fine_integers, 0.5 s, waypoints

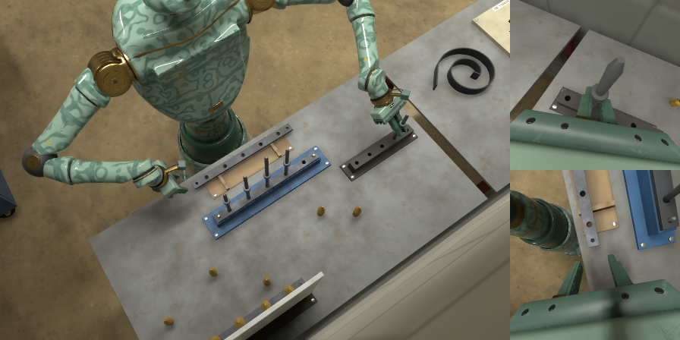R 298 -238 89, 0 34 -94, 100 0 0, 47. L 561 468 104, 75 16 -65, 21 -98 0, 11. Base. Camera 868 -253 1394, -33 17 -93, 55 83 -4
29843,-23810,8942,-20366,-20292,-3601,4690,56118,46841,10382,-27526,-2901,-12773,1101,0,0,0

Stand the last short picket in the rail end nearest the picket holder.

29829,-23808,8945,-20366,-20294,-3608,4690,56110,46815,12506,-27470,-2929,-12800,46,1,1,0
